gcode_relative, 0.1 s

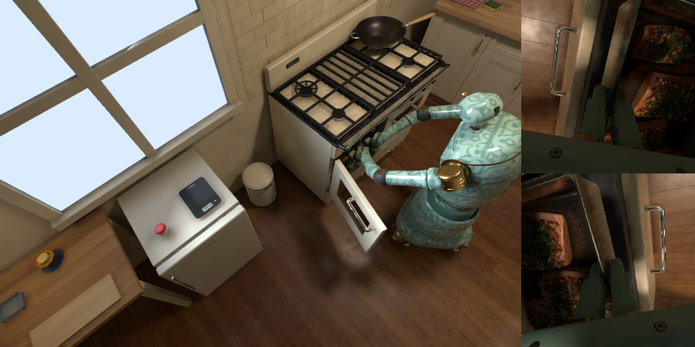R 609 -54 519, 31 -6 -95, -93 19 -32, 8. L 640 97 519, 30 -6 -95, 93 -19 30, 7. Base. Camera 314 1181 2218, 40 -33 -85, -78 -62 -13

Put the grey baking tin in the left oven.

T1 G91 G1 X1.5 Y0.3 Z-4.5 A0.0 B0.0 C0.0 S5.3
T2 G91 G1 X1.4 Y-0.7 Z-4.5 A0.0 B0.0 C0.0 S5.3
